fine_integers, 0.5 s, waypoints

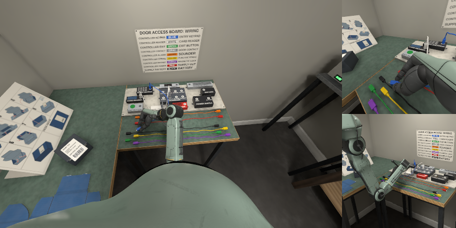R 466 296 889, -49 47 -73, 72 69 -4, 4, tips 19 36 150, 22 63 151, 8 55 75, -13 52 67. Base. Head 14 53. Camera 102 17 1568, 58 14 -80, 23 -97 0
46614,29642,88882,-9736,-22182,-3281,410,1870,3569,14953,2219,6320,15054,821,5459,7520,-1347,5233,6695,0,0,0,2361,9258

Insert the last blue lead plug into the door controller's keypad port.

49286,29280,94140,-10479,-23781,-2625,0,2125,5406,14455,2467,5056,14616,824,5396,7578,-1344,5214,6729,7,0,0,2337,9260
